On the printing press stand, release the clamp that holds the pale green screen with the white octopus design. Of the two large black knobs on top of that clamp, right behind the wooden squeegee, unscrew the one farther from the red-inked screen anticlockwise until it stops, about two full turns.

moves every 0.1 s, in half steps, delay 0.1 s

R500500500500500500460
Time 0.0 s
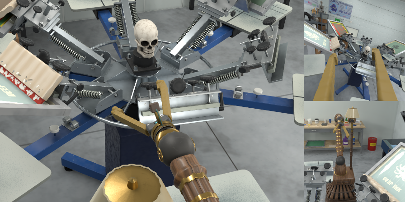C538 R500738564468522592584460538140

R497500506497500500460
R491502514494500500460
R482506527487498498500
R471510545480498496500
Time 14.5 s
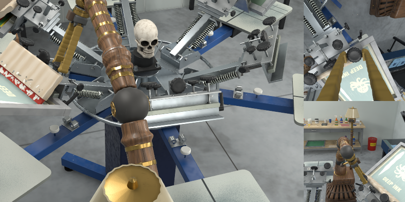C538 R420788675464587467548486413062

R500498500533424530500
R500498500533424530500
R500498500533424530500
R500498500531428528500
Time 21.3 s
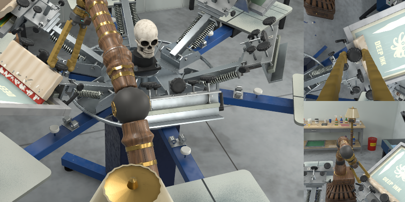C538 R420788675463587467427451452061

R500500500534426526500
R500500500534426526500
R500500500534426526500
R499500501534426526500
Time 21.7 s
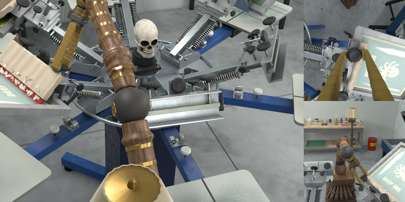C538 R420788675463587466477457413061

R499500501534426526500
R499500501536426527500
R500500500536426527500
R500500500534426528500
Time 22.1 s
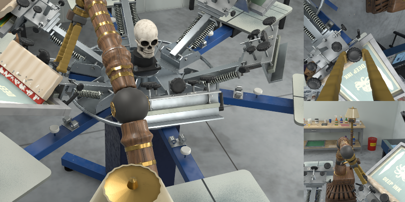C538 R420788675465587466537480409061

R500500500534426528500
R500500500533426530500
R499500501530432527500
R499500501527438524500
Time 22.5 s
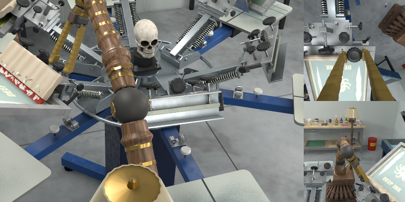C538 R420788675465588467581511442061

R500500500523450519500
R500500500516462515500
R500500500509476510500
hold
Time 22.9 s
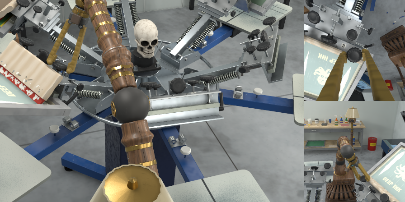C538 R420788675464588468592528473063

hold
R500498500501494501519
hold
hold
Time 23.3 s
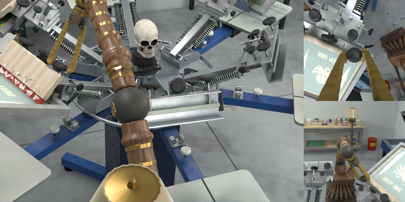C538 R420788675464588468592528474062

hold
hold
hold
hold
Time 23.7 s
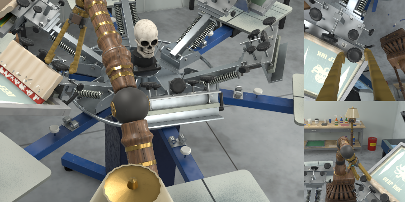C538 R420788675464588468593529477081

R501498499
R503494500
R504486504503500500500
R507480507
R512472508506500500500
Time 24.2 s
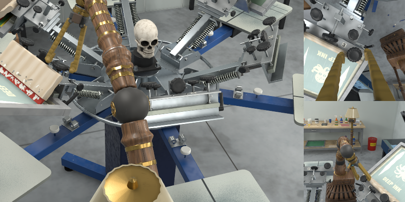C538 R420787675464588468593529477081

R514466506510502499500
R515458505517504498500
R517456504524504497500
R516452499530506497500
